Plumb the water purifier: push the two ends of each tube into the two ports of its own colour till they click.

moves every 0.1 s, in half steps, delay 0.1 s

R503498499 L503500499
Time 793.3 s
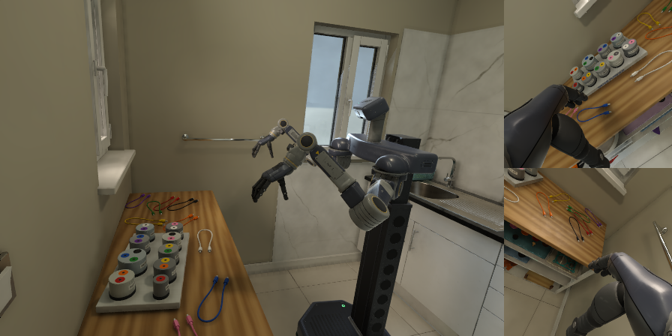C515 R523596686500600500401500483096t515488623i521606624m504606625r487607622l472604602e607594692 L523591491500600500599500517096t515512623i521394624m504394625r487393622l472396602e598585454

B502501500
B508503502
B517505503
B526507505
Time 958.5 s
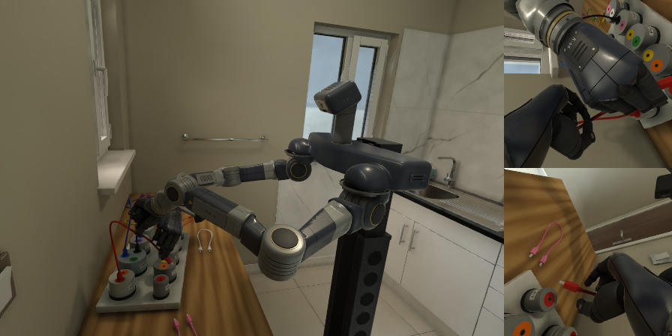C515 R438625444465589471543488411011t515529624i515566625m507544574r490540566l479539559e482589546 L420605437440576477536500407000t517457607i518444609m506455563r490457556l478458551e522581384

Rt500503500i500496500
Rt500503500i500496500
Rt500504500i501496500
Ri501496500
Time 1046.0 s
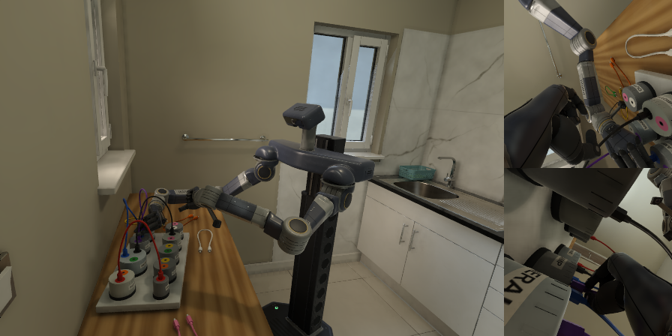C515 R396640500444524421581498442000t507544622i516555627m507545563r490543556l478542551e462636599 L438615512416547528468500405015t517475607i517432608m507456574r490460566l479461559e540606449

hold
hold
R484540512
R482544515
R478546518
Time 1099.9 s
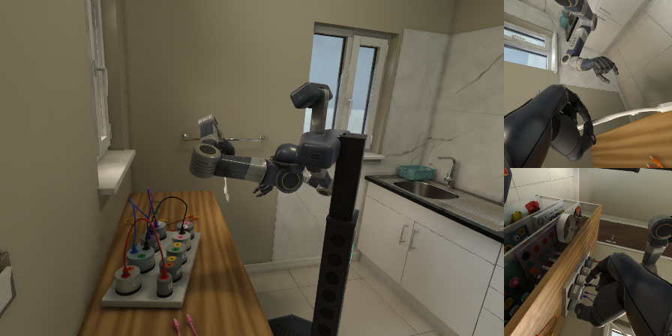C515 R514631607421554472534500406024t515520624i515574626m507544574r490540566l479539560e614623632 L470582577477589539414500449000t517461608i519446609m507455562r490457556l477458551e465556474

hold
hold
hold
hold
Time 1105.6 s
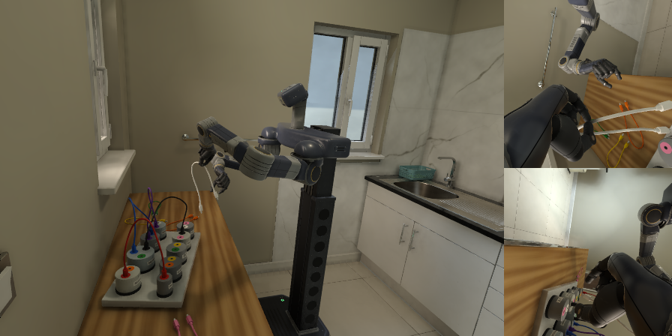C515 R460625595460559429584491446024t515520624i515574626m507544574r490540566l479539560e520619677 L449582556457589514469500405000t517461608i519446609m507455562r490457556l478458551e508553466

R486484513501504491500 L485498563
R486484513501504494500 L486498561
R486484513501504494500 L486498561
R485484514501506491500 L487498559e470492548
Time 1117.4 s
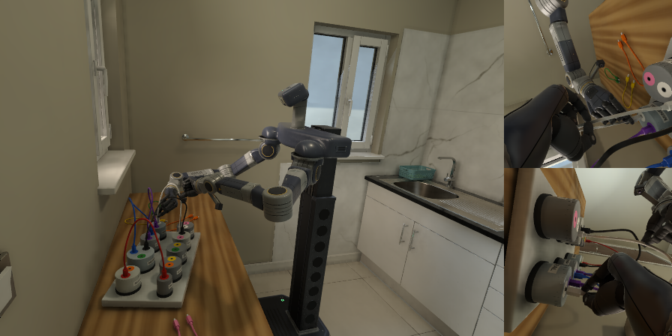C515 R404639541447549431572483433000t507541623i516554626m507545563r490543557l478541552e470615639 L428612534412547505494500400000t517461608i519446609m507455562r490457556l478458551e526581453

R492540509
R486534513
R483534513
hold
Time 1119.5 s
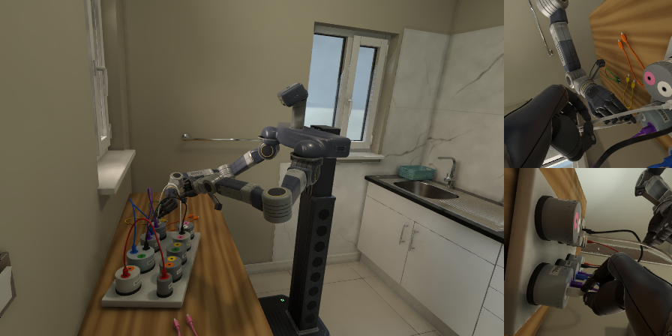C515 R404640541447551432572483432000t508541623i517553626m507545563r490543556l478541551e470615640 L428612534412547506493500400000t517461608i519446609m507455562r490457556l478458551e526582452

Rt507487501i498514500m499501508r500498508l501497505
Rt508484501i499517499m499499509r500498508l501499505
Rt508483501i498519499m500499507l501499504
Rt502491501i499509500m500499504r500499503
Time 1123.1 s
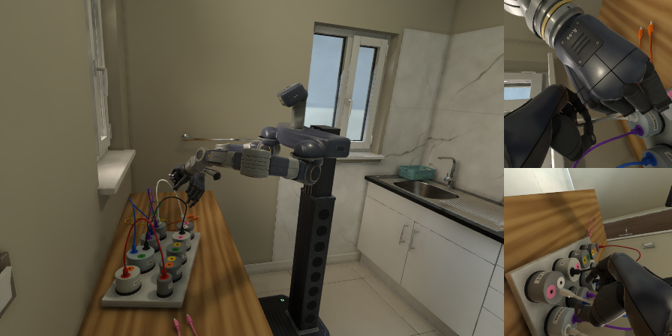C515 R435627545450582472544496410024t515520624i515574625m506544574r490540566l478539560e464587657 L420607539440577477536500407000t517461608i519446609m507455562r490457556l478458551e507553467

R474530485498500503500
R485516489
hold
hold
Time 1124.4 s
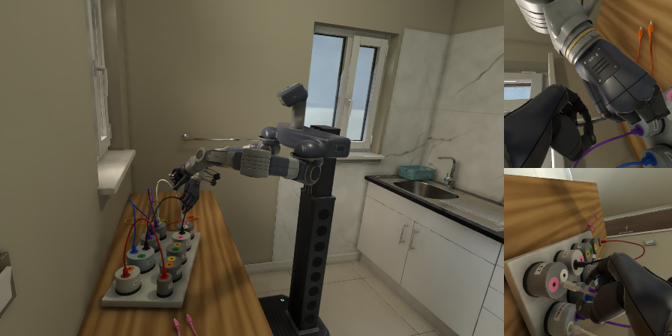C515 R431631543449581471544496410014t515527624i516569625m506544574r490540566l478539560e464590654 L420607539440577477536500407000t517461608i519446609m507455562r490457556l478458551e508553467

Rt500504500i500496500
Ri500496500
Rt500504500i500496500
Rt500503500i500496500
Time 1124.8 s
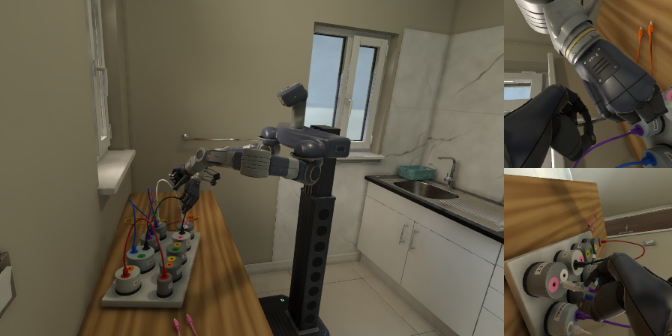C515 R431631543449581471544496410008t515531624i516564625m506544574r490540566l478539560e464590654 L420607539440577477536500407000t517461608i519446609m507455562r490457556l478458551e508553467

Rt500504500i500495500
Rt500504500i500495500
Rt499504500i500495500
Rt499504500i500495500
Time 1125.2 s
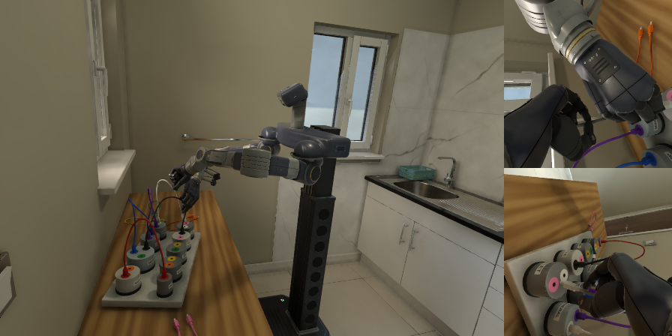C515 R431631543449581471544496410002t515535624i516560626m506544574r490540566l478539560e464590654 L420607539440577477536500407000t517461608i519446609m507455562r490457556l478458551e508553467

Rt500504500i501495500
Rt500504500i501495500
Rt500504500i501495499
Rt500504500i500495499
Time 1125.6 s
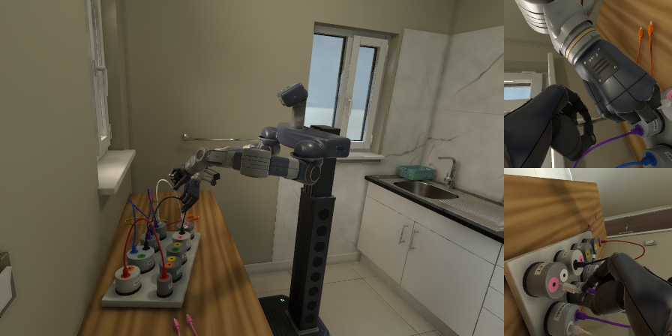C515 R431631543449581471544496410000t515540624i517553626m506544574r490540566l478539560e464590654 L420607539440577477536500407000t517461608i519446609m507455562r490457556l478458551e507553467

Rt500505500i500495499
Rt500506500 Lt502486490
Rt500506499i501495498 Lt501492494i501508494m500501503r500501502l500501501
Rt501505498 Lt500503498i499495498m500502507r500503506l501501503
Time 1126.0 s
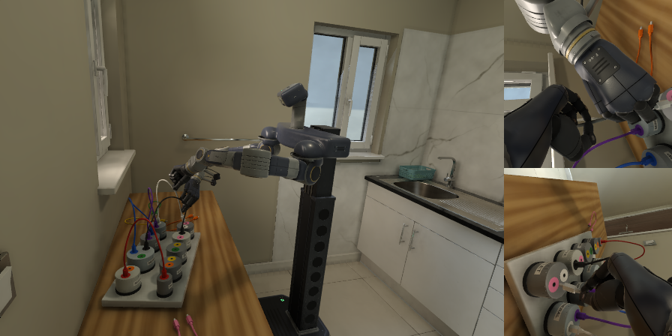C515 R431631543449581471544496410000t515541626i516552626m506544574r490540566l478539560e464590654 L420607539440577477536500407000t517461608i519446609m507455562r490457556l478458551e508553467

Rt502513495i502488496m500500498r500500498l501500498 Lt500512500i498487499m500502510r500502509l501502507
Rt503523491i504480491m500500497r500500497l501500497 Lt500514499i498485499m500500506r500502507l501502505
Rt503529489i505476488m500500497 Lt500512500m500500502l500501503
Rt501504499i500501500m500500497r500500497l501500497 Lt500505500i499496500m500499503r500500502l500500502
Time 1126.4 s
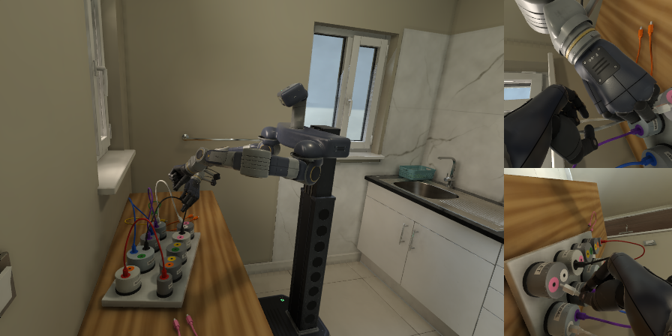C515 R431631543449581471544496410000t514540625i517549625m506544572r490540564l479539558e464590654 L420607539440577477536500407008t517470607i518436608m507457571r490459564l479460556e507553467

Rt501504498i500499499r500501498l500501498 Lt500501500l500500502
Rt502502498i501499500m501500500r500501500l500501500 L504496500
Rt501505498i501496499m500500501r500500501 L516482505l500500502
Rt501505498m500500499r501500500 L529468505e514474496
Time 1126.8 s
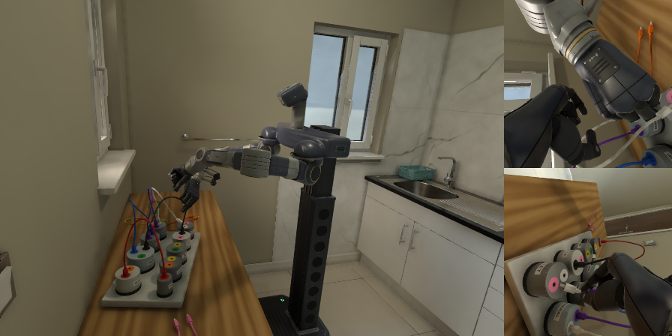C515 R431631543449581471544496410000t514541624i517553626m507544570r490541562l479540556e464590654 L420606539440577477536500407015t517474606i517432608m507456574r490459566l478461559e508553467

R504498500i501495498r500500499l500500499 L538464485
R504498500501498503500r500500498 L542472459e544500463
R506498494499490506500m500500499 L542490439498502503500e554530450
R509498489497480510500 L542508432498504508500
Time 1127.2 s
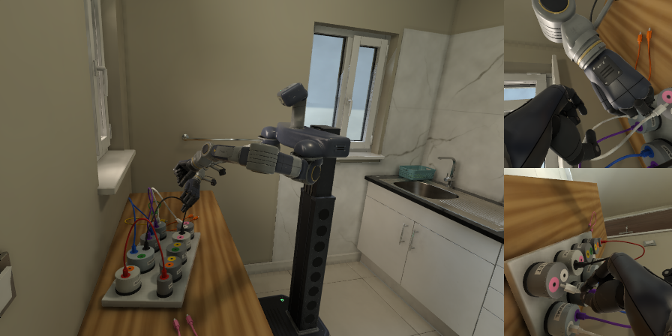C515 R431631543449581470545496411000t514541624i518552626m506544569r490541561l478540556e464591654 L428600534439576477536500407015t517474606i517432608m507456574r490459566l478461560e517552459

R511498485496470514500i500496499 L552528442494508518500
R512496484494464518500 L565542463491512527500
R512496484492460521500t501504498e502526485 L575552481491516532500
R513496485492460521500 L575554490490516533500
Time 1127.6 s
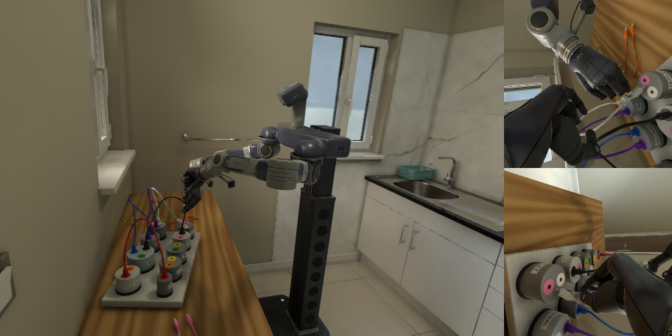C515 R433631540449575458562499422000t514541624i517552626m506544568r490541561l478540555e465595653 L437605523429567478530500405015t517474606i517432608m507456574r490459566l478461560e530559451

R510496487494466518500 L562546492490514529500
R507498488496474511500i501497499 L547534495493510524500
R503500495498486508500 L526520499495506513500
hold
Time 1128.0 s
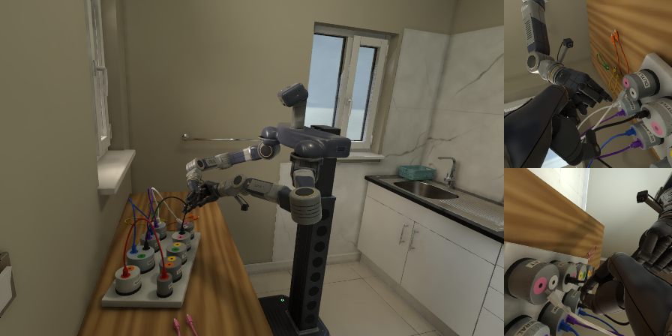C515 R435630536452566442580505440000t514541624i517552626m506544568r490541561l478540555e465600650 L450614521414549483520501402015t517474606i517432608m507456574r490459566l478461560e548581446

R501498503500500500500
L500498500500500500500
hold
R504498500
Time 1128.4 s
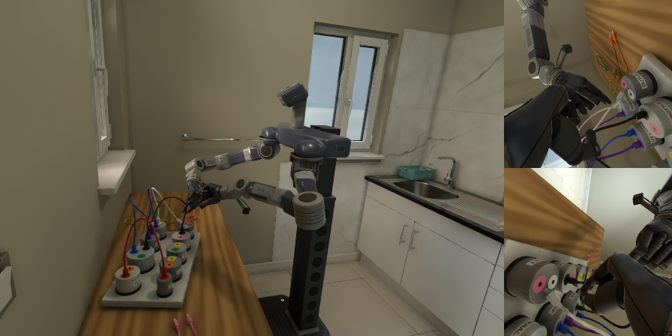C515 R435630536453566441581505441000t514541624i518552626m506544568r490541561l478540555e465600650 L451615521413547483519500402015t517474606i517432608m507456574r490459566l478461560e550582446

L503502502500502500500
L503516502500514500500
Rt501504499 L503528499500528500500
L500532496500534500500
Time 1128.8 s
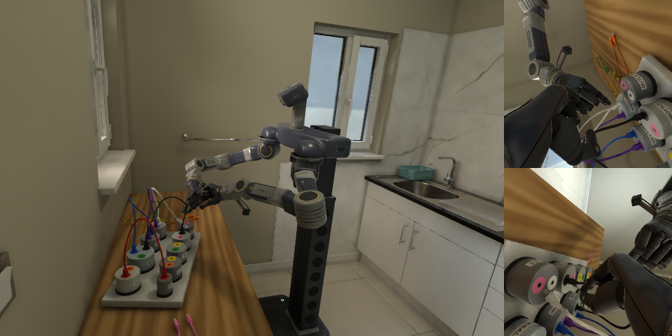C515 R435630536453566441581506441000t514541624i518552626m506544568r490541561l478540555e465600650 L451617522413547487515500401015t517474606i517432608m507456574r490459566l478461560e550579445

L500530496500532500500
L502518497500520500500
hold
hold
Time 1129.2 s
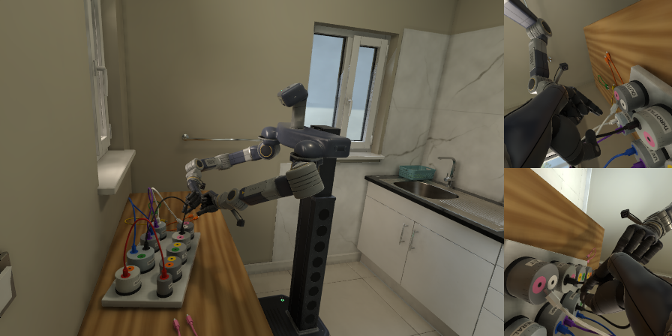C515 R435630536453566441581505441000t514541624i518552626m506544568r490541561l478540555e465600650 L451623521412547506493500400015t517474606i517432608m507456574r490459566l478461560e543558447

hold
L514498524
L524498546
L532498560
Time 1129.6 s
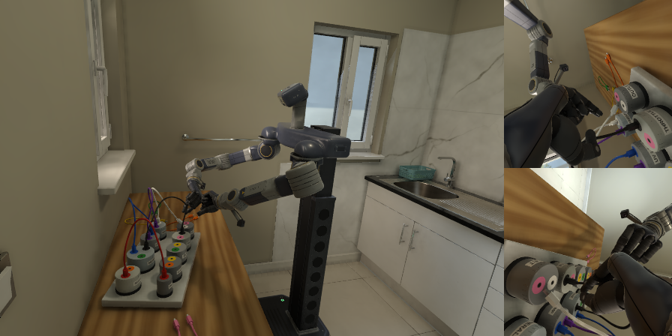C515 R435630536453566441581506441000t514541624i518552626m506544568r490541561l478540555e465600650 L452623523412547506493500400015t517474606i517432608m507456574r490459566l478461560e544560447

L536500562
L536500562
L534498561
L532498560
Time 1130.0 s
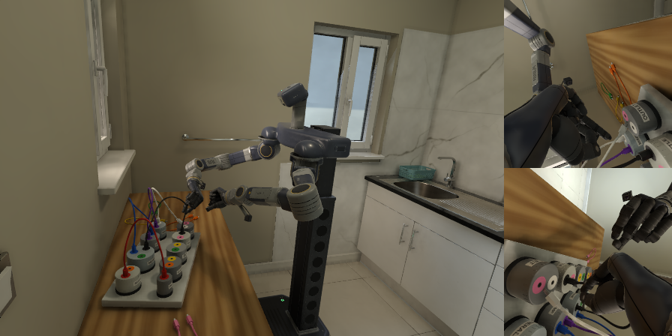C515 R435630536453566441581506441000t514541624i518552626m506544568r490541561l478540555e465600650 L460623537412547506494500400015t517474606i517432608m507456574r490459566l478461560e545583446

Ri501498499 L529498554
L519498532
Ri500498499
hold
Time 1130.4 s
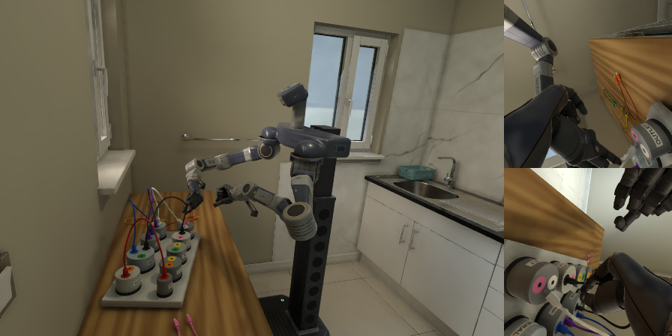C515 R435630536453566441581505441000t514541624i518552626m506544568r490541561l478540555e465600650 L465622546412547506494500400015t517474606i517432608m507456574r490459566l478461560e544594449

L502500501
R502500501
R500502500499500495500t500503498
R497504501498500487500
R496506500499500481500
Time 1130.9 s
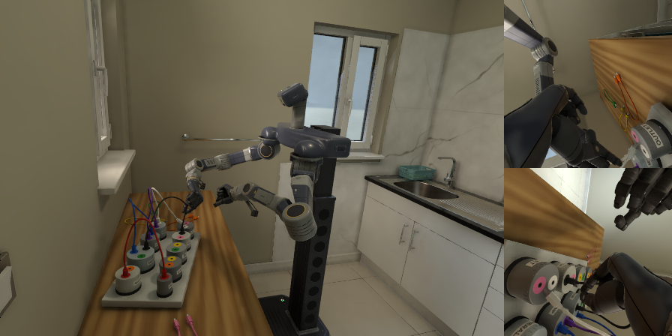C515 R435630536454566441581504441000t514541624i518552626m506544568r490541561l478540555e465600649 L465622546412547506493500400015t517474606i517432608m507456574r490459566l478461560e544594449

R494508499499500481500
R497510498499500486500t501503499
R500510500501500491500
Re498496496
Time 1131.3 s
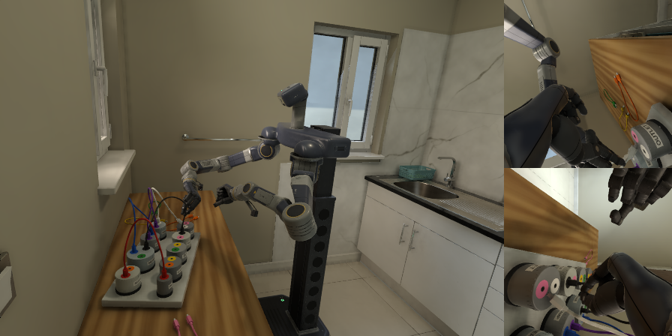C515 R434632535463571441580493441000t514541623i518552625m506544568r490541561l478540555e465603646 L465622546412547506493500400015t517474606i517432608m507456574r490459566l478461560e544593449

R502500501
hold
hold
R500500500497500494500t501504499
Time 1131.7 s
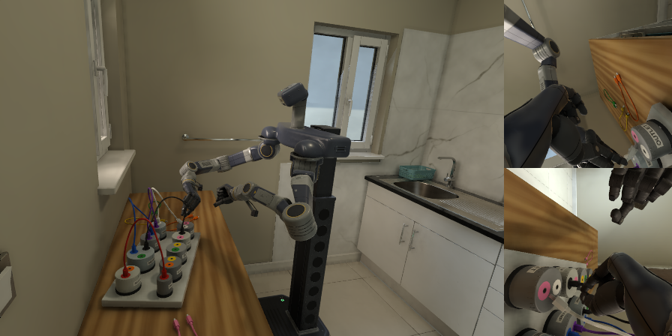C515 R434633535464572441580492441000t514541623i518552625m506544568r490541561l478540555e465602646 L465622546412547506493500400015t517474606i517432608m507456574r490459566l478461560e544593449

R500500500496500486500
R497500501497500477500
R497502501497500473500
R498504499496500475500
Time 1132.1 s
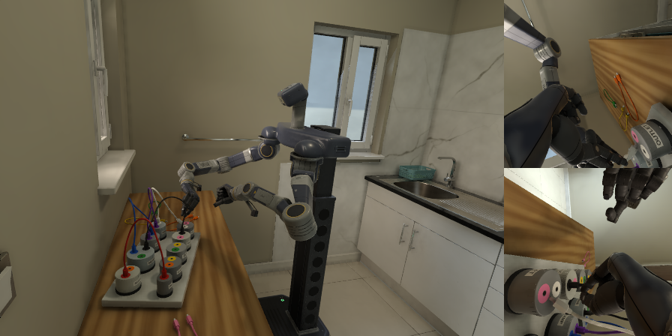C515 R433633535471574439579483441000t514541623i518552625m506544568r490541561l478540555e465604645 L465622546412547506493500400015t517474606i517432608m507456574r490459566l478461560e544593449

R500504500495500476500
R500504500497500482500
R501506503499500490500e495500493
R502504501
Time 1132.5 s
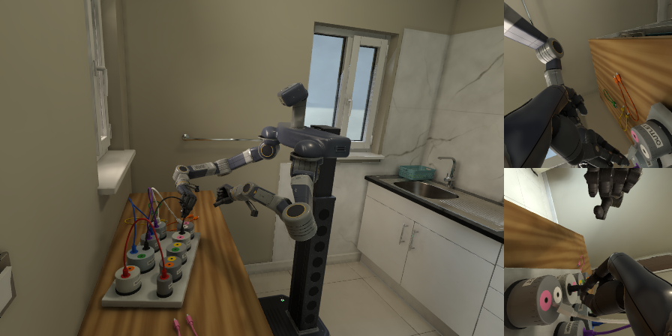C515 R433635535484576437575468442000t514541623i518552625m506544568r490541561l478540555e465606641 L465622546412547506493500400015t517474606i517432608m507456574r490459566l478461560e544593449

hold
hold
hold
R503498502497500510500
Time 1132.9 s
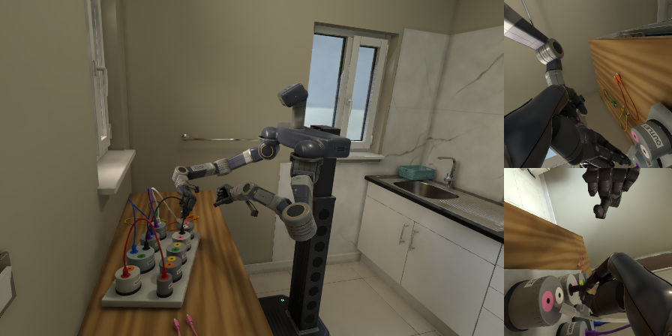C515 R433635535485576437574467442000t514541623i518552625m506544568r490541561l478540555e465606641 L465622546412547506493500400015t517474606i517432608m507456574r490459566l478461560e544593449

R503498502491500520500
R505498503489500528500
R504498505488500532500
R504500505486500536500e523520520
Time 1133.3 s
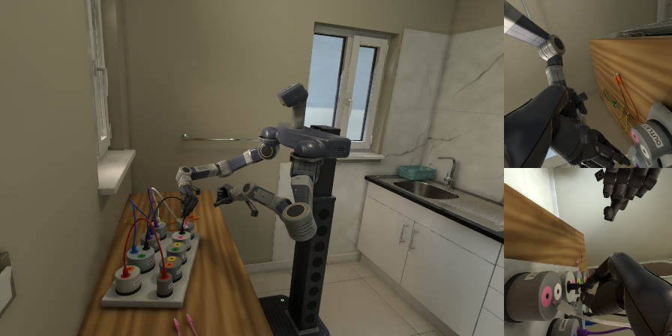C515 R433635535473569433579476444000t514541623i518552625m506544568r490541561l478540555e467609644 L465622546412547506493500400015t517474606i517432608m507456574r490459566l478461560e544594449

R505500503485500535500
R505498503485500535500
R505498503486500536500
R503500502486500536500e528528511
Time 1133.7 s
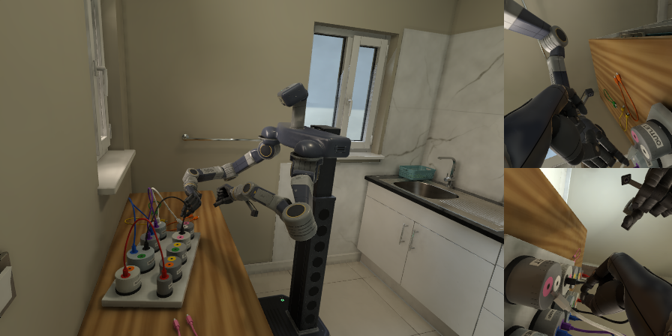C515 R433634535457552426583491446000t514541623i518552625m506544568r490541561l478540555e473614648 L465622546412547506493500400015t517474606i517432608m507456574r490459566l478461560e544593449

R503500502486500533500
R503500502487500534500
R503500502488500532500
R503504502490500525500
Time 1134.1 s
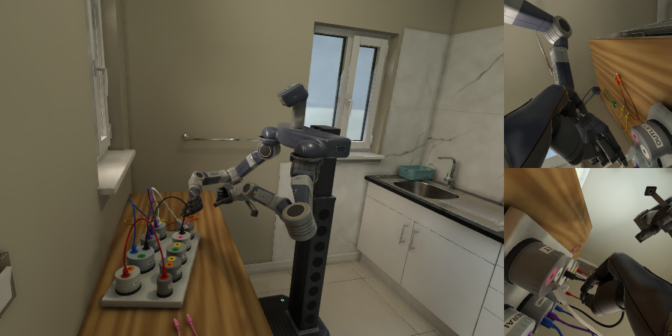C515 R433634535446531422583508446000t514541623i518552625m506544568r490541561l478540555e480621650 L465622546412547506493500400015t517474606i517432608m507456574r490459566l478461560e544593449

R502506501494500515500
R502504501496500507500
hold
hold
